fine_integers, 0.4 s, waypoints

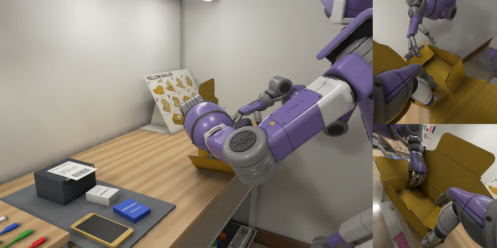R 416 -93 867, 5 16 -99, 85 50 13, 88, tips 15 -5 124, 21 98 125, 4 98 125, -12 99 121. L 462 101 824, 1 -1 -100, 2 100 -1, 0, tips 16 -41 123, 22 -53 126, 5 -51 123, -12 -49 120. Base. Camera 84 930 1214, 48 -83 -28, -86 -50 0
41627,-9302,86708,-15288,-26961,-2563,8807,1509,-475,12438,2095,9837,12542,426,9827,12492,-1249,9858,12145,46225,10144,82413,247,31302,-169,0,1614,-4063,12260,2179,-5288,12564,472,-5096,12320,-1186,-4909,12010,0,0,0

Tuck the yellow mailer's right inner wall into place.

42716,-7489,84346,-17890,-25356,-2266,8757,1518,-414,12430,2097,9802,12539,428,9846,12491,-1243,9832,12112,46083,10369,81314,333,31425,-129,0,2021,-7419,10319,1854,-2969,11378,481,-4332,11917,-1202,-4780,11974,24,9,0
